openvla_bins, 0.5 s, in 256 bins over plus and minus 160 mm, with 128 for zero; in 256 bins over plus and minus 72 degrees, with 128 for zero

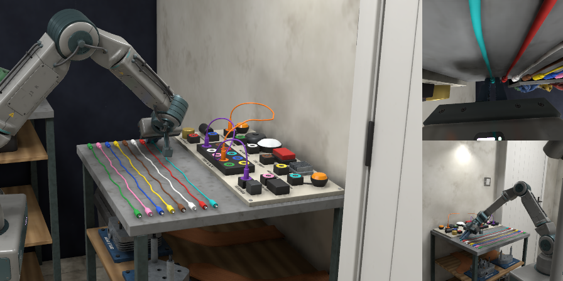R -169 -6 2010, -31 32 90, -93 9 -35, 11. Base. Camera 606, 2 -96 -29

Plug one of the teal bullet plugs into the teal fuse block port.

130 97 119 126 128 127 0 128 128 128
